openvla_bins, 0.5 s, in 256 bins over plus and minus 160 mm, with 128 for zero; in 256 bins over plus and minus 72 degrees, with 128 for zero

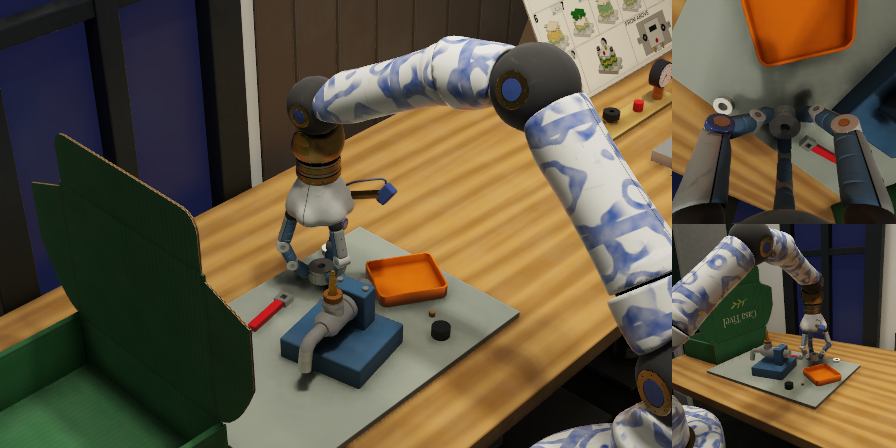R -18 59 1555, 3 83 55, -47 50 -73, 30, tips 0 -21 145, 20 12 146, -21 13 146. Base. Camera 957, -1 -83 -56

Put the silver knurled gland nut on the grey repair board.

128 136 134 128 129 129 28 128 128 128 128 128 128 129 129 128 128 128 128
